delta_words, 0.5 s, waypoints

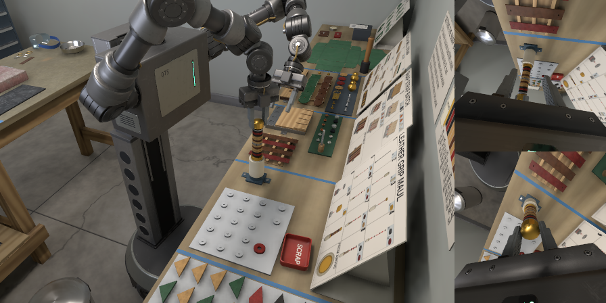R 81 563 901, 0 100 0, 94 0 35, 34. L 169 585 1038, -35 77 -54, 84 0 -54, 50. Base. Camera 787, -2 60 80, 100 3 0

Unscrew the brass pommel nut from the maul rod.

R right 0 ccw 3 open 15 L right 0 B500500500
